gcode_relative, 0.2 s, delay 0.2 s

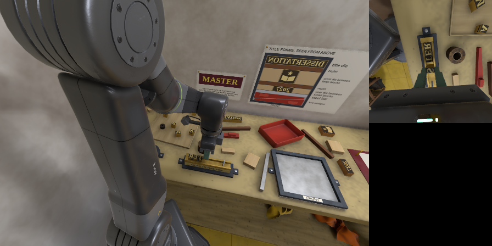R 204 -292 87, 1 0 -100, 75 -66 0, 21. Camera -97 -39 604, 65 -34 -68, -46 -89 0

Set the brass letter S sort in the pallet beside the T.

G91 G1 X0.0 Y0.0 Z0.0 A0.0 B0.0 C0.0 S0.0
